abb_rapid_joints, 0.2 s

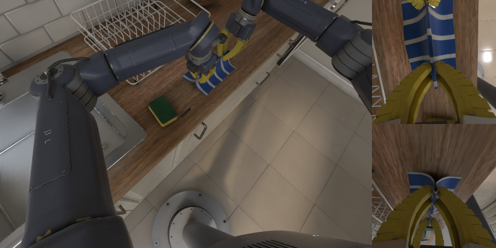R joints 79 17 -84 54 -115 105 -127, 711 -94 940, -20 23 -95, -76 -65 0, 2. L joints 68 23 -74 99 -147 99 -8, 616 16 940, 20 -23 -95, -76 -65 0, 2. Camera 176 185 1495, 40 -15 -91, -11 -99 11
T_ROB_R: MoveAbsJ [79.1,16.5,-84.2,54.3,-115.4,105.4,-127.4], vmax, fine, tool0;
T_ROB_R: g_MoveTo 1.9;
T_ROB_L: MoveAbsJ [67.7,23.3,-74.5,99.3,-146.8,99.4,-8.2], vmax, fine, tool0;
T_ROB_L: g_MoveTo 2.4;

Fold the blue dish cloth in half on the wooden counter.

T_ROB_R: MoveAbsJ [80.3,18.2,-82.3,57.9,-116.9,108.3,-125.9], vmax, fine, tool0;
T_ROB_R: g_MoveTo 5.0;
T_ROB_L: MoveAbsJ [70.1,23.3,-74.1,100.7,-145.4,101.7,-8.6], vmax, fine, tool0;
T_ROB_L: g_MoveTo 5.4;
